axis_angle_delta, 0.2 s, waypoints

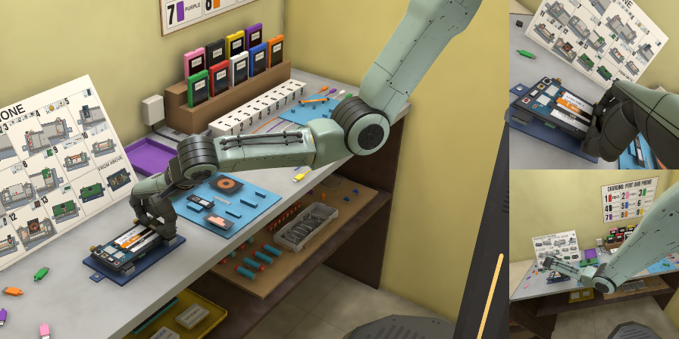R 530 449 30, 3 0 -100, 99 -15 3, 15, tips 22 32 128, 23 80 130, 8 52 89, -13 48 80. Camera -282 1248 874, 48 -70 -52, -82 -57 1

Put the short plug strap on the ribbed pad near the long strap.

position: 0.0 0.0 0.0; gripper: 1.2; thumb: 0.0 0.3 0.0; index: 0.1 -0.4 0.0; middle: 0.0 0.0 0.0; ring: 0.0 0.0 0.0
